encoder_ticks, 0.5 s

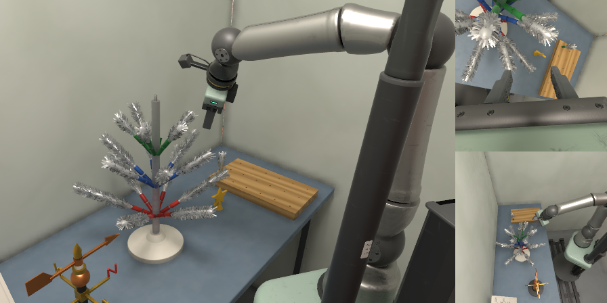R joints -40 -3 -2 110 -23 52 -17, 443 227 422, 48 -1 -87, 79 -41 44, 58. Torso joints 547. Base. Camera -441 520 787, 83 -33 -45, -33 -94 8
1596,2016,2027,3301,1787,2637,1860,58,547,0,0,2048

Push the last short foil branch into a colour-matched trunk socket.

1717,2101,1921,3298,2064,2495,1624,58,547,0,0,2048
